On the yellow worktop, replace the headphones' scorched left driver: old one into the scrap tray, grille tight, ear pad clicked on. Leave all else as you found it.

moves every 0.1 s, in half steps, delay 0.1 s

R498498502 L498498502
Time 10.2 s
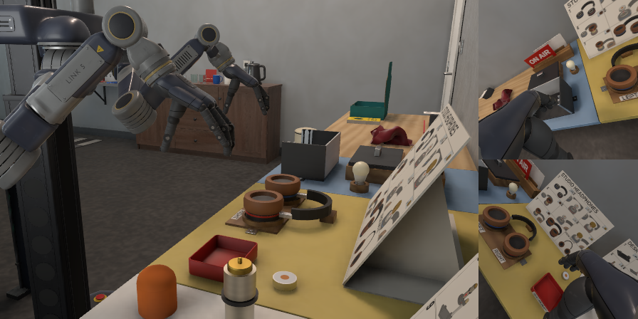C515 R480543430500600500600500495096t515488623i521606624m504606625r487607622l472604602e398543415 L503542547500600500400500505096t515512623i521394624m504394625r487393622l472396602e428540521

B504498498
B515493493
B528487487
B539481482
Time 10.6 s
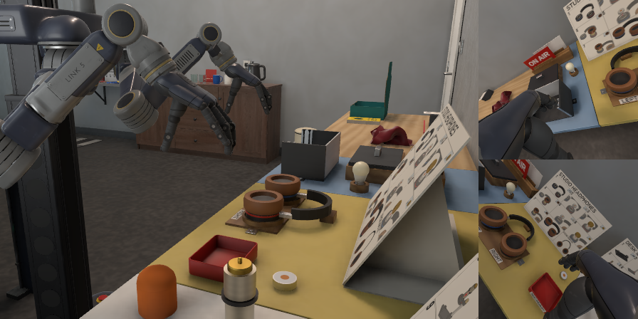C515 R481542427500600500600500494096t515488623i521606624m504606625r487607622l472604602e400543413 L507541544500600500400500506096t515512623i521394624m504394625r487393622l472396602e430540519

B546478480
B548477479
B545478480
B536482483
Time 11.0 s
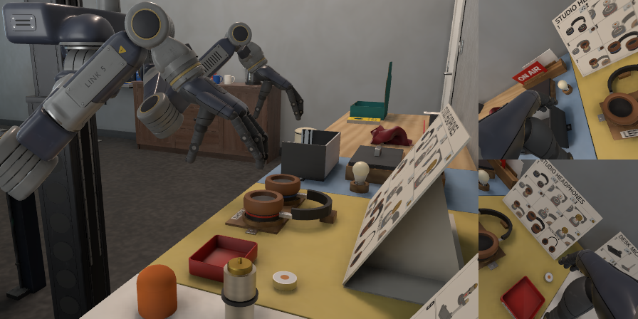C515 R495543410499600500599501488096t515488623i521606624m504606625r487607622l472604602e411543403 L528542524500600500401499513096t515512623i521394624m504394625r487393622l472396602e448540507

B524488488
B511495495
hold
L494498506
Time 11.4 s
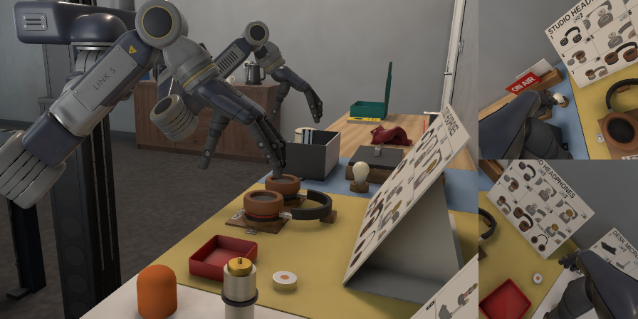C515 R500543402500600500599501485096t515488623i521606624m504606625r487607622l472604602e417543395 L536542515500600501401500516096t515512623i521394624m504394625r487393622l472396602e458540498

hold
hold
hold
hold
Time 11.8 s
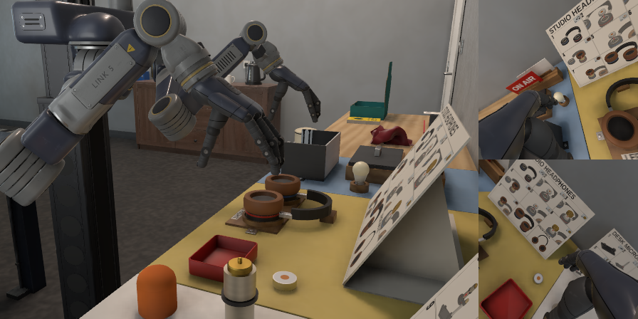C515 R500543402500600500599500485096t515488623i521606624m504606625r487607622l472604602e417543396 L535542516500600500401500515096t515512623i521394624m504394625r487393622l472396602e457540498

hold
hold
hold
hold
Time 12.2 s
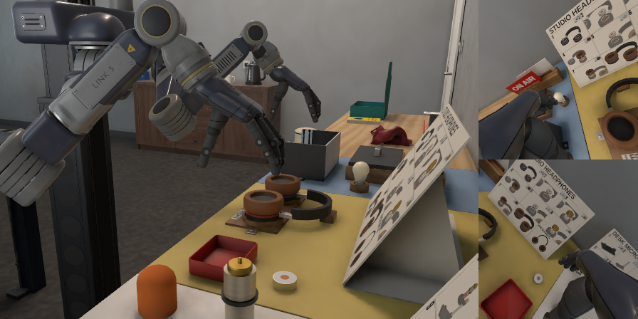C515 R500543402500600500599500485096t515488623i521606624m504606625r487607622l472604602e417543396 L535542516500600500401500515096t515512623i521394624m504394625r487393622l472396602e458540498

Rr500499500
Ri501500500m501500500r500482501l500495503
Ri502500500r501452490l503467506
Rm502500500r502437461l507440489
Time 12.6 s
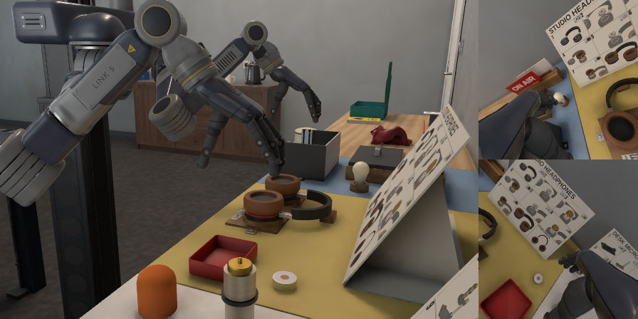C515 R500543402500600500599500485096t515488623i521606624m504606625r487603622l472604603e417543396 L535542516500600500401500515096t515512623i521394624m504394625r487393622l472396602e458540498

Ri502500500r502454449l507441461
Rr502480458l502468454
Rr501497482l501493468
Rl501501490
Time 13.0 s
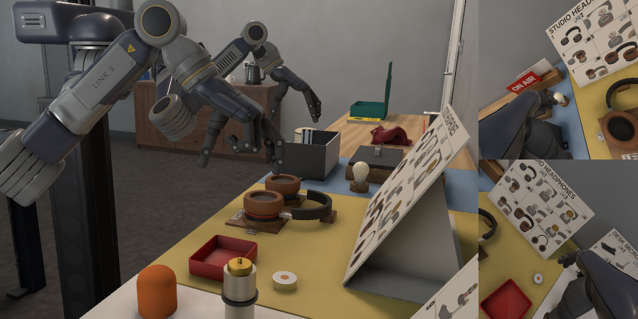C515 R500543402500600500599500485096t515488623i524605624m506606625r490540572l478538567e417543396 L535542516500600500401500515096t515512623i521394624m504394625r487393622l472396602e458540498

Rr500500495l501500495
Lr500501500
Rr500500498l500500498 Li501500500m501500500r500518501l500505503
Rr500500499 Li502500500r501549490l503533506
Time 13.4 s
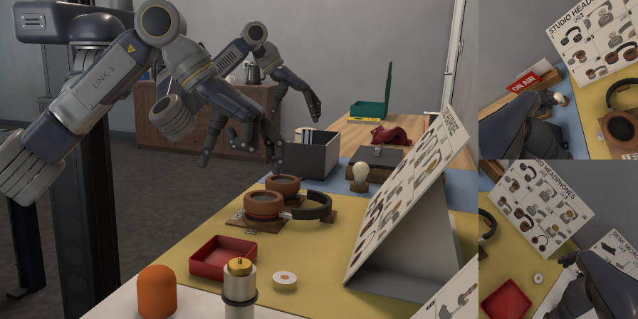C515 R500543402500600500599500485096t515488623i524605624m506606625r490540566l479539560e417543396 L535542516500600500401500515096t515512623i521394624m504394625r488394622l472396602e458540498

Lm502500500r502563461l507560489
Li502500500r502546449l507559461
Lr502520458l502532454
Lr501503482l501507468
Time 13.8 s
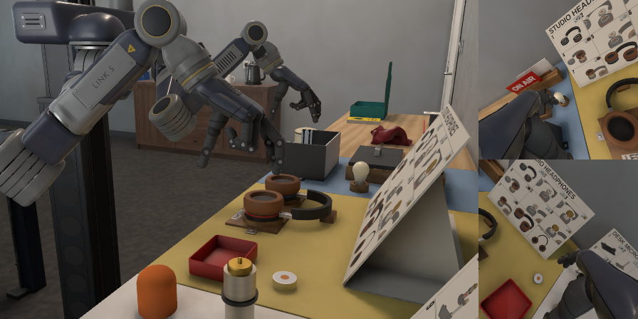C515 R500543402500600500599500485096t515488623i524605624m506606625r490540566l479539560e417543396 L535542516500600500401500515096t515512623i523395624m506394625r489459580l478461582e458540498

Ll501499491
Lr500499495l501500495
L501498502r500499496
L504492499499502496500r500500498l500500498
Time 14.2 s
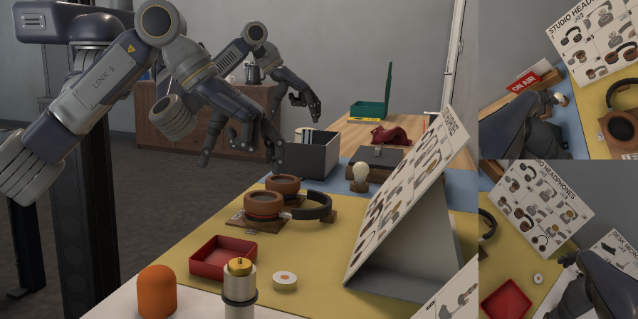C515 R500543402500600500599500485096t515488623i524605624m506606625r490540566l479539560e417543396 L535542516500600500401500515096t515512623i524395624m506394625r490460568l479461561e458540498

L511484494497506492500r500500499l500500499e514500504
L520474491497510491500e525502506
L526466489498514488500e532500508
L531458485499518484500e535498509
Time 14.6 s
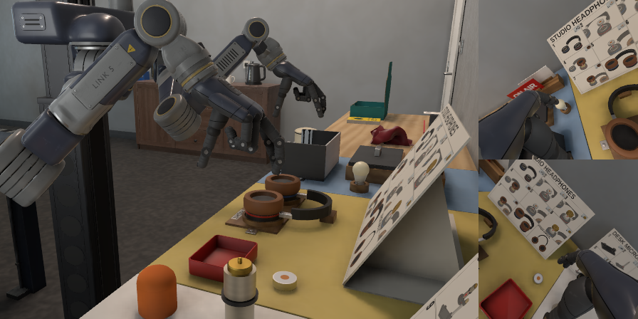C515 R500543402500600500599500485096t515488623i524605624m506606625r490540566l479539560e417543396 L539538514505600499402506521096t515512623i524395624m506394625r490460566l479461559e461540499

L534452482497520480500e541502514
L536444481499524477500e549502519
L537440479501528477500e556502523
L539436478504530473500e560500528
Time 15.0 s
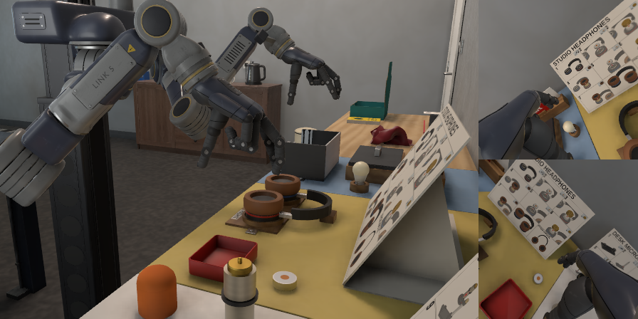C515 R500543402500600500599500485096t515488623i524605624m506606625r490540566l479539560e417543396 L548526509520598496409520537096t515512623i524395624m506394625r490460566l479461559e470540502

L537436477507534472500e562502534
L533438478509536471500e565500541
L529444480514538472500e567502547
L525450479518540473500e567500555
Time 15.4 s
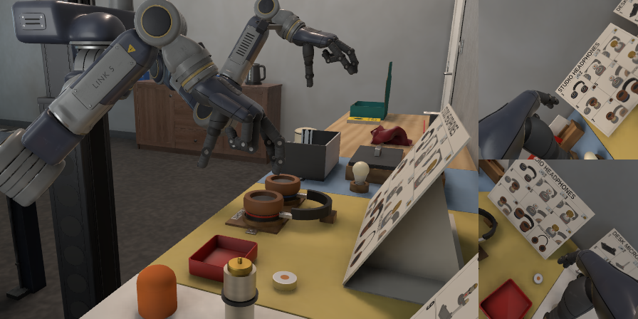C515 R500543402500600500599500485096t515488623i524605624m506606625r490540566l479539560e417543396 L556514504536593495425532558096t515512623i524395624m506394625r490460566l479461559e484540509

L521460480521542476500e567498562
L517472482525544479500e566496569
L512486485528546482500e561496574
L504498488531546485500e556492578
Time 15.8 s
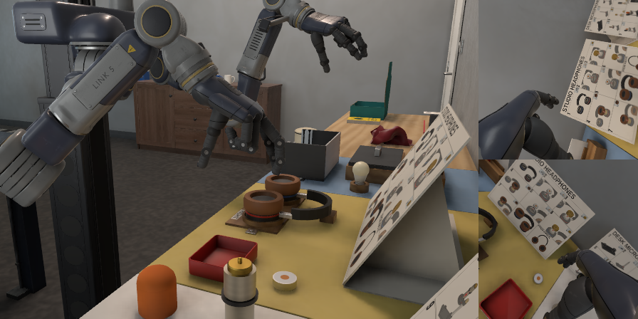C515 R500543402500600500599500485096t515488623i524605624m506606625r490540566l479539560e417543396 L562505498553585497458529586096t515512623i524395624m506394625r490460566l479461559e499539522

L499508492532548489500e550490580
L495520497533548493500e545488582
L492532507535548497500e539484584
L488542515535548503500e533480586
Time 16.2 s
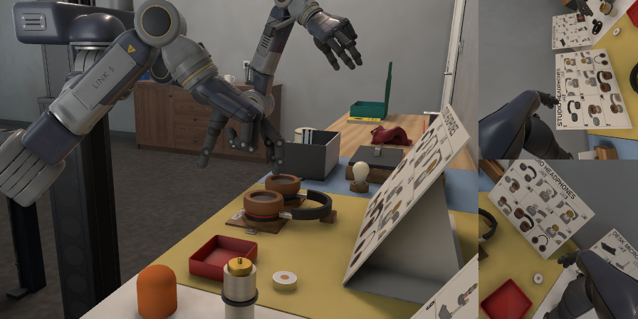C515 R500543402500600500599500485096t515488623i524605624m506606625r490540566l479539560e417543396 L562508497558581499493507600096t515512623i524395624m506394625r490460566l479461559e510537539

L487550525532544508500e527480586
L487556536530542513500e520480584
L486556545527540518500e514480584
L484556554525534523500e509478582
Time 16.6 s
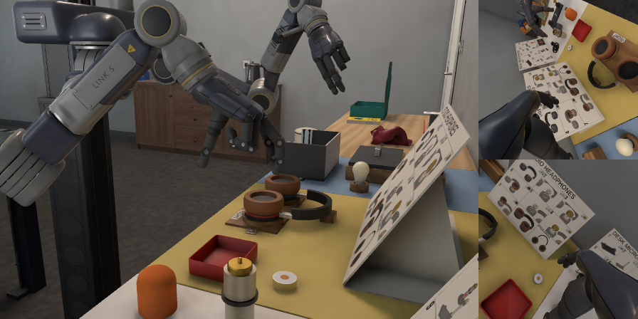C515 R500543402500600500599500485096t515488623i524605624m506606625r490540566l479539560e417543396 L560518502554584501522485596096t515512623i524395624m506394625r490460566l479461559e516533558

L485556562520530527500e504478579
L485552566515526526500e499478577
L483546569512522528500e495478571
L481540570508518529500e493476566
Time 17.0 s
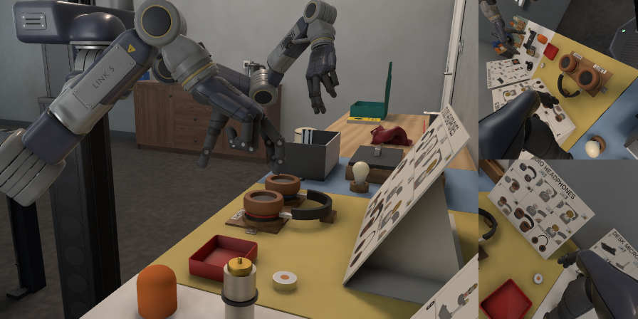C515 R500543402500600500599500485096t515488623i524605624m506606625r490540566l479539560e417543396 L556532516537593505550476583096t515512623i524395624m506394625r490460566l479461559e518528576

L483534567503514528500e489480561
L483528563501512527500e488484551
L482522559498508524500e488484546
L484518554497506522500e487484542
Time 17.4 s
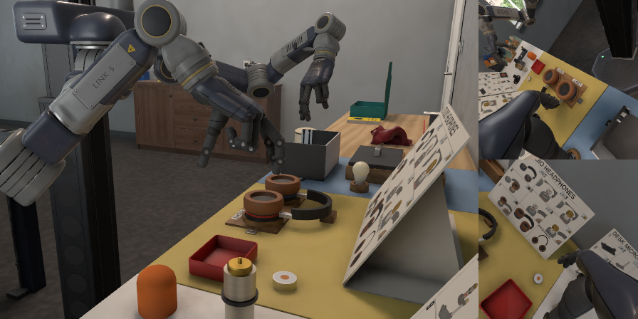C515 R500543402500600500599500485096t515488623i524605624m506606625r490540566l479539560e417543396 L552540531517598504562486577096t515512623i524395624m506394625r490460566l479461559e515524590

L486514547496504518500e490486533
L488510540496502514500e489488529
L490508533498500511500e491492522
L493504523497500510500e492494515
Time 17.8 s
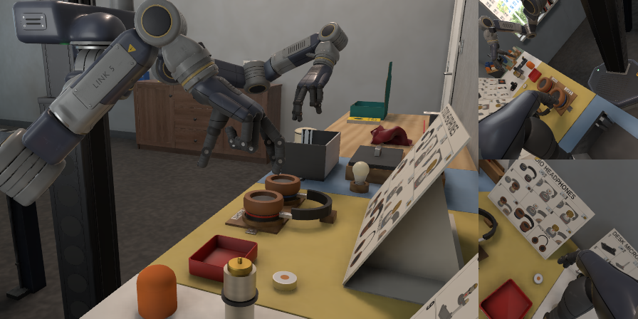C515 R500543402500600500599500485096t515488623i524605624m506606625r490540566l479539560e417543396 L549543540504600501565496576096t515512623i524395624m506394625r490460566l479461559e512521598

L495502516498500507500e496496508
L497500510e499496503
L497500503
hold
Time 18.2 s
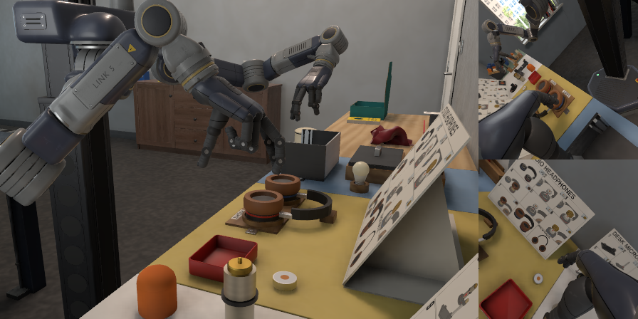C515 R500543402500600500599500485096t515488623i524605624m506606625r490540566l479539560e417543396 L548543543500600500565500576096t515512623i524395624m506394625r490460566l479461559e511520601

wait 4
L496498501
hold
L497498503
hold
hold
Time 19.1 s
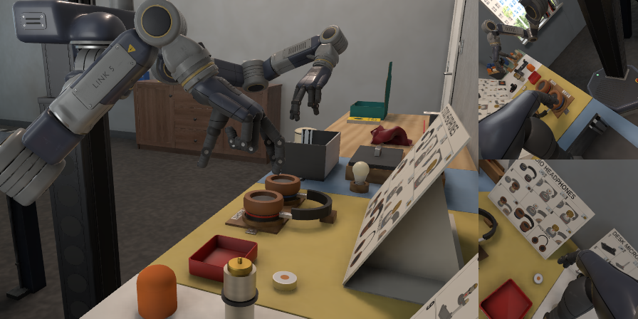C515 R500543402500600500599500485096t515488623i524605624m506606625r490540566l479539560e417543396 L548543543500600500565500576096t515512623i524395624m506394625r490460566l479461559e511520601

L501506477498500501500t500494501i500510501m500507500e506488492
L502516451t500488501i500515501m500512500e511476483
L507522432i500514500m500512500e517476469
L507524420t500487500i500511500m500512500e522490452
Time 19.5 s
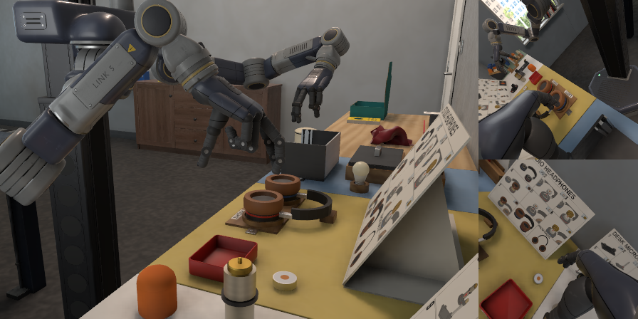C515 R500543402500600500599500485096t515488623i524605624m506606625r490540566l479539560e417543396 L548545538500600500565500576090t515507624i524404626m506400625r490460566l479461559e512517600

L506526411t500494500i500505500m500510500e522502442
L508530411t500493500i500504500m500505500e522508433
L508530411t500497500i500501500m501500500e520510428
L506532411t500488500i500505500m500503500r500500499l500499499e517508425
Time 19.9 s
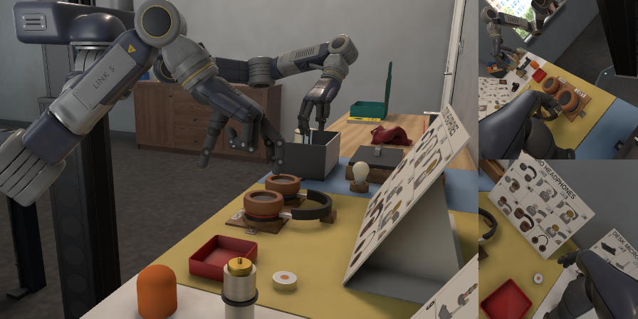C515 R500543402500600500599500485096t515488623i524605624m506606625r490540566l479539560e417543396 L550551519499600500565500576067t515495624i524414625m506413625r490460566l479461559e517516587

L506540418499504498500t500498500i500501500m500502500r499500500l501500500e512512422
L506550424499506498500t500491500i500504500m500506500r500500499l500500499e507514422
L505560439499506498500t500504500i500498500m500501500r500500501l500500501e502518432
L504562456497508499500i500498500e499518441
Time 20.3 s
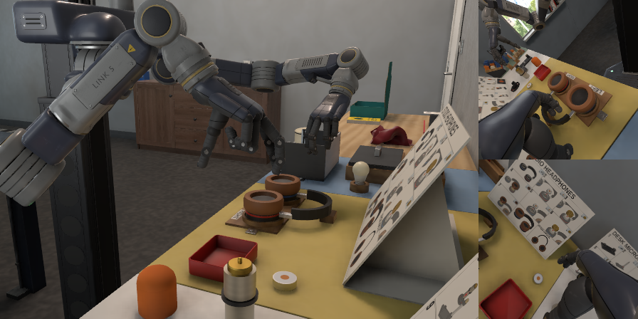C515 R500543402500600500599500485096t515488623i524605624m506606625r490540566l479539560e417543396 L552561500499600500567500574058t515489624i524417625m506415625r490460566l479461559e520519570

L502556474498508501500m500498500
R499500509500498500500 L500542487499506498500
R506504530500490500500 L497522497
R512508555499480498500
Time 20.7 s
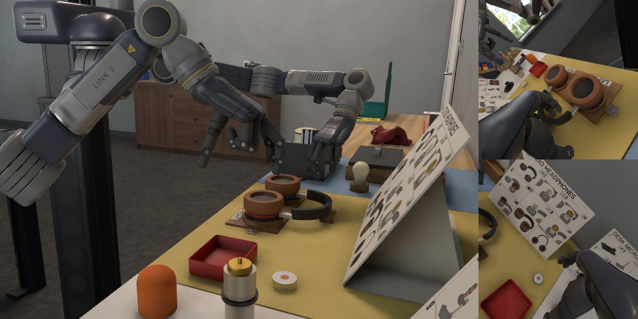C515 R500543402500600500599500485096t515488623i524605624m506606625r490540566l479539560e417543396 L553572493499600500571501571061t515492624i524415625m506415625r490460566l478461560e519523560

R520512578499470498500 L499498504500500500500
R525516593500464500500e540506499 L499498503
R527516599500462500500e546502497
R526516601500462500500e551504500
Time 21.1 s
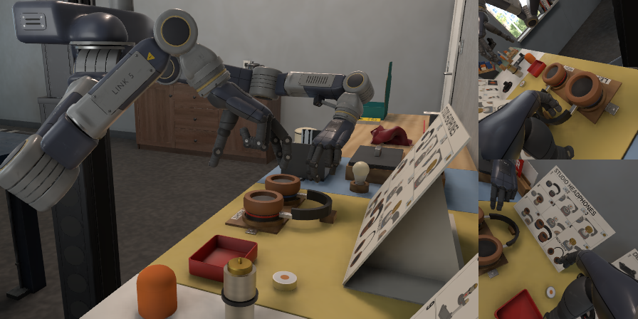C515 R504546418500600500600500506096t515488623i524605624m506606625r490540566l479539560e423545396 L553574492500600500571500570062t515492624i524415625m506415625r490460567l478461560e519523560

R526518601500462500500e558504503
R526518601500460500500e561504507
R526518601502460499500e565502510
R526516603502462499500
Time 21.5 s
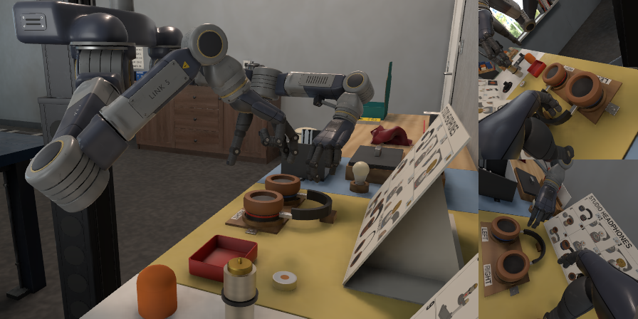C515 R511550440500600499593501536096t515488623i524605624m506606625r490540566l479539560e436545396 L553574492500600500571500570062t515492624i524415625m506415625r490460567l478461560e519523560

R526516601499462498500
R528516600499462498500
R526518601502460499500
R526520601502460499500e574494532
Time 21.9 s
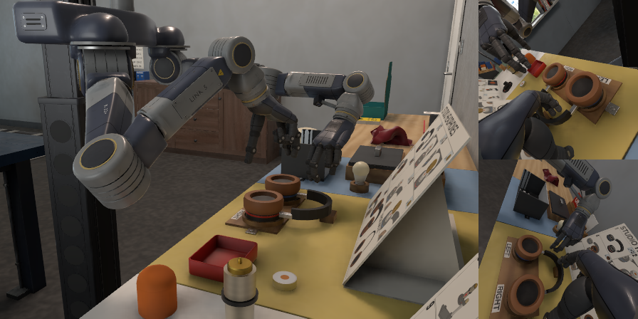C515 R517554462500600499579500561096t515488623i524605624m506606625r490540566l479539560e452545400 L553574492500600500571500570062t515492624i524415625m506415625r490460567l478461560e519523560

R526522601502462499500e574492536
R525526597499462498500e570498544
R523538585499464498500e555508545
R519550569502468499500e537516540
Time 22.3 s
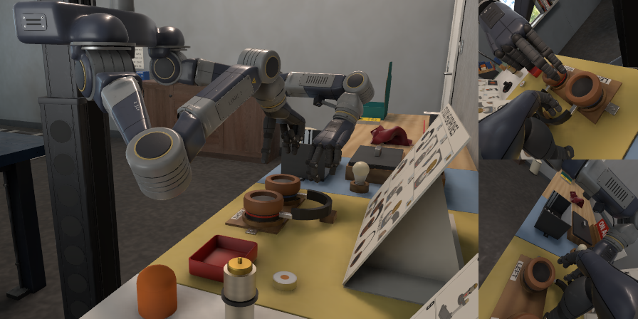C515 R524559484500600500557501582096t515488623i524605624m506606625r490540566l479539560e469544408 L553574492500600500571500570062t515492624i524415625m506415625r490460567l478461560e519523560

R512552547502476499500
R505544526501486497500
R501524510499494498500
hold
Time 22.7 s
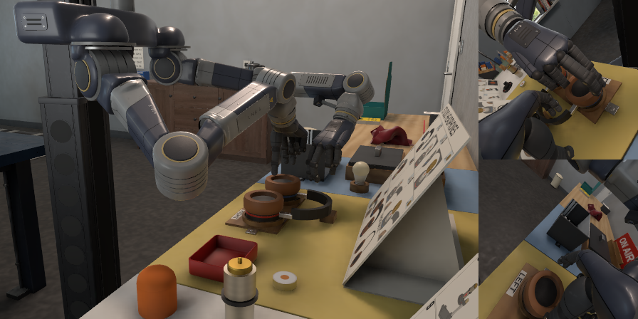C515 R527570495500600500541500591096t515488623i524605624m506606625r490540566l479539560e474548415 L553574492500600500571500570062t515492624i524415625m506415625r490460567l478461560e519523560

hold
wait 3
R496498501
hold
hold
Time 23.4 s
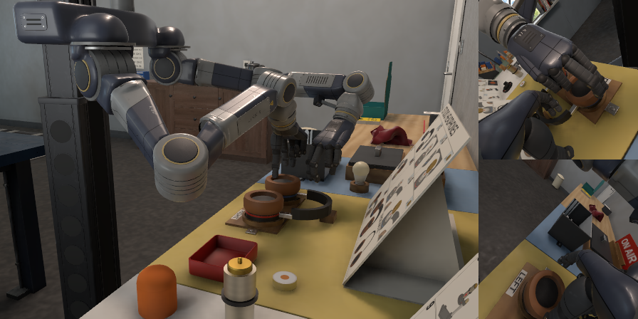C515 R527571495500600500540500592096t515488623i524605624m506606625r490540566l479539560e474548415 L553574492500600500571500570062t515492624i524415625m506415625r490460567l478461560e519523560

hold
R499514498 L500516500
R501530497 L502532499
R501534497 L499530498
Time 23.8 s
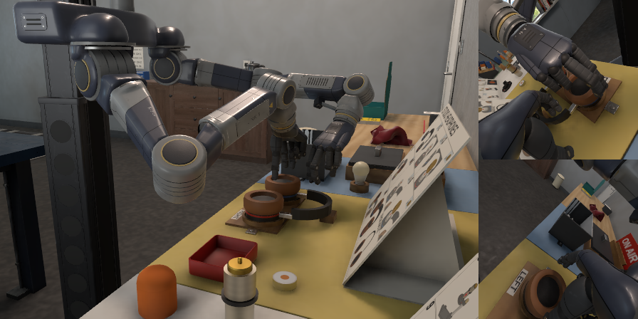C515 R527573495500600499540500592096t515488623i524605624m506606625r490540566l479539560e473549415 L553576492500600500571500570062t515492624i524415625m506415625r490460567l478461560e519524559

R500530500 L497522499
R498522501 L496516501
R498516501t500504501i500493501m500496500 L497518503
Rm500495500 L499524503
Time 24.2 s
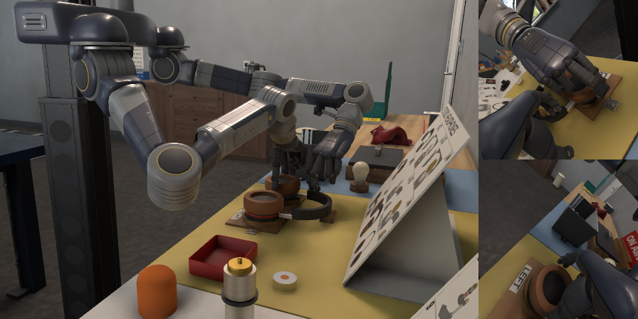C515 R527579495500600500540500592096t515488623i524605624m506606625r490540566l479539560e471552416 L553580492500600499571501570061t515492624i524415625m506415625r490460567l478461560e518526558

Rt500504501m500495500 L499528503
Rt500504501i500499500m501500500 L499528504m500498501
Rt500514502i500495501m500495500r500501499l500501499 L499528504i500498501
R500500500t500504500i500497500m500497500r500501500l500501500 Lm500497501
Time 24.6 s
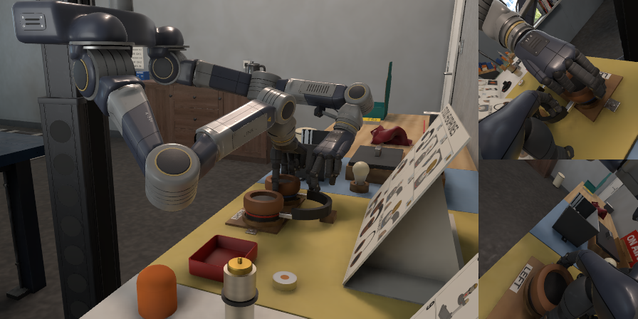C515 R527580495500600499540500592092t515493624i524598625m506602625r490540566l479539560e470553416 L553580492498600497571503570061t515492624i524416625m506416624r490460567l478461560e518527557

Rt500499500i500496500m500489500 Lm500497502
Rt499510502i499495501m500495501r500500499l501500500 Li500497501
Rt500531502i499487502m500488500r500500497l500500498 Lm500496502
Rt502551497i499479501m500482499l501500497
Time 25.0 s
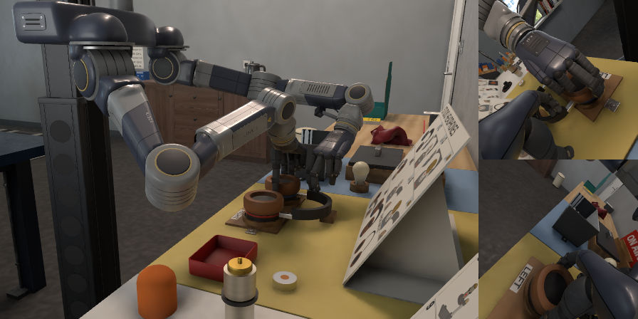C515 R527580495500600499540500592086t515495625i524595626m506596626r490541566l479539559e470553416 L553580492498600497571504570061t515492624i523415625m506416625r490460567l478461560e518527557

R500498500t502550496i499478501m500480498r500500497
R501496502t501548494i498476500m500478497r500500497l501501498 Lm500495502
R501492502i498475500l500500498 Li501496501
R501490502r500500497l500500498
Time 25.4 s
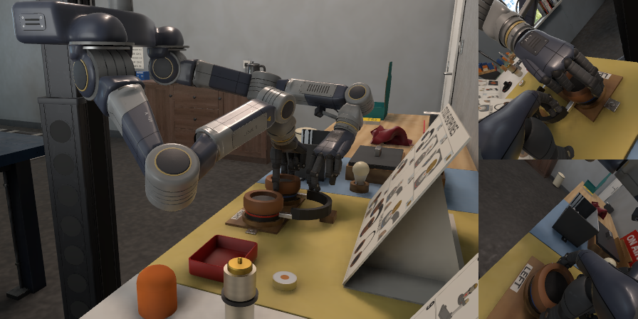C515 R527579494500600499540501592081t515500625i524595626m506596626r490540562l479540556e470553416 L553580492498600497571504570061t515492624i523416625m506416625r490460567l478461560e518527557

R501486502t503546495r500500497l500500498
R500482500
R500478500r500501497l500501498e506486494 L496524501m500495501
R500476500e509482495 L496516501i501496500
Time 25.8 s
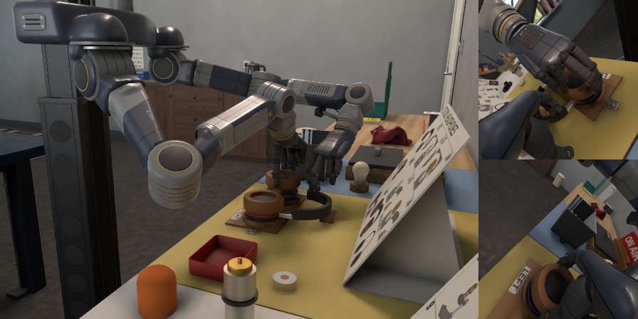C515 R527577495500600499540500592081t515500625i525595626m506596626r490540559l479540554e471552416 L553580492498600497571504570062t515492624i524415626m506415625r490460567l478461560e518527557

R500474500e509484497 L496506501
R499472498r499501499l500501498e509486497 L496496501
R498474501e508490497 L496486501i500498499
R496480501e506492500 L496478501i499502499
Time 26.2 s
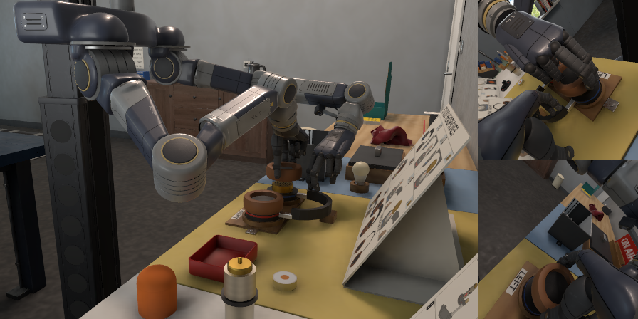C515 R527571494500600500540500592081t515500625i525595626m506596626r490541557l478541552e473548415 L553580492499600499571502570065t515492624i524411626m506413626r490460567l478461560e518526558

R496490501t504546495i497475500r500501499e504494499 L496478501i499503499m500503499
R498496501 Li500503500m500504499
hold
hold
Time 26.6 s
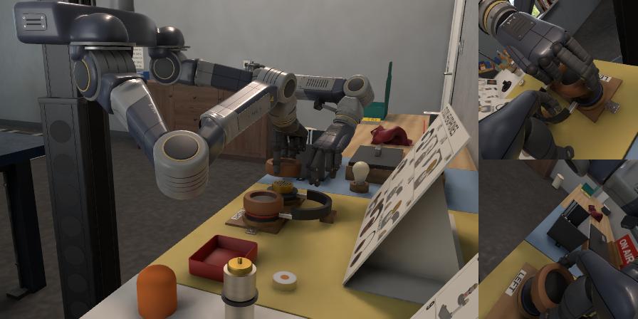C515 R527569494500600500540500592081t516499625i524595626m506596626r490542556l478542551e474547414 L553576492500600500571500570063t515492624i524414625m506413625r490460567l478461560e518525559

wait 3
R497500503
hold
hold
R498500501
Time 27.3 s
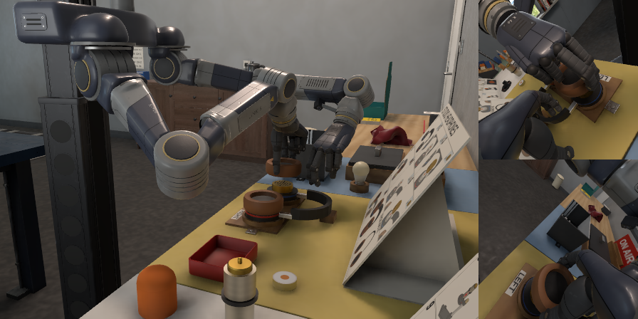C515 R527569495500600500540500592081t516499625i524595626m506596626r490542556l478542551e474547415 L553576492500600500571500570063t515492624i524415625m506414625r490460567l478461560e518525559

hold
R499498496
R499490473500504500500
R500480449502510499500
R500480437502520499500
R500488437500530500500
